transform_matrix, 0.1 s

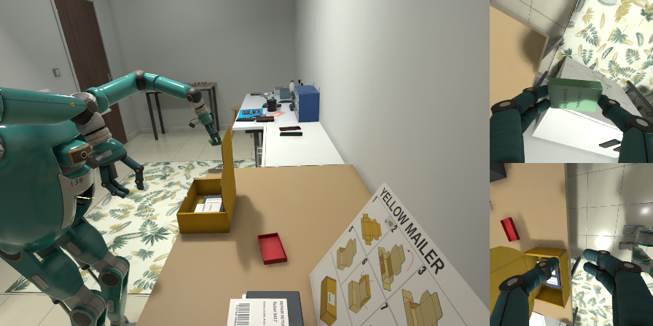R 412 -183 1005, 31 0 -95, -95 -1 -31, 36, tips 0 -27 145, 12 26 146, -12 26 147. L 532 467 922, 29 9 -95, -41 91 -4, 69, tips 0 47 145, 12 -39 147, -12 -39 146. Base. Camera 800 -854 1357, -9 91 -39, 100 7 -7
right matrix: 0.006 -0.950 0.311 0.412 -1.000 -0.006 0.002 -0.183 0.000 -0.311 -0.950 1.005; gripper: 0.036; thumb: 0.000 -0.027 0.145; index: 0.012 0.026 0.146; middle: -0.012 0.026 0.147
left matrix: -0.862 -0.415 0.291 0.532 -0.407 0.909 0.090 0.467 -0.302 -0.041 -0.952 0.922; gripper: 0.069; thumb: 0.000 0.047 0.145; index: 0.012 -0.039 0.147; middle: -0.012 -0.039 0.146
base: 0.000 0.000 0.000

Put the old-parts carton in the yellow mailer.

right middle: -0.012 0.026 0.146
left matrix: -0.916 -0.258 0.307 0.537 -0.259 0.965 0.038 0.433 -0.306 -0.045 -0.951 0.922; gripper: 0.054; thumb: 0.000 0.033 0.144; index: 0.012 -0.026 0.145; middle: -0.012 -0.028 0.145
